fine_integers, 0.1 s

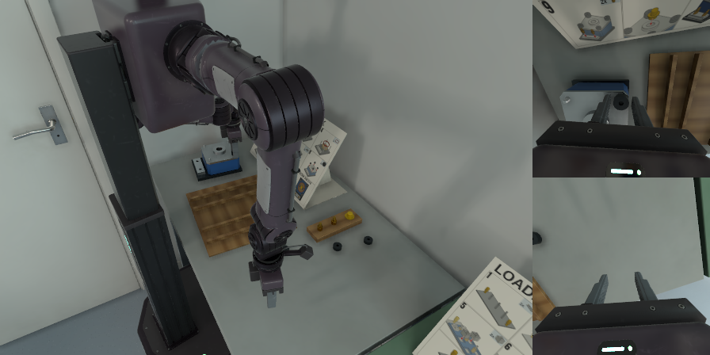R 66 -425 835, 0 0 -100, -41 -91 0, 48. L 312 169 841, 0 0 -100, -33 -94 0, 37. Base. Camera -214 -849 1590, 44 66 -61, 83 -56 -2
6637,-42478,83509,-30719,6559,-18,4783,31232,16881,84063,30942,-5266,64,3711,0,0,0

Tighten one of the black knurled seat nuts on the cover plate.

6628,-42479,83506,-30717,6559,-23,4783,31211,16919,84051,30921,-5376,61,11,1,1,2
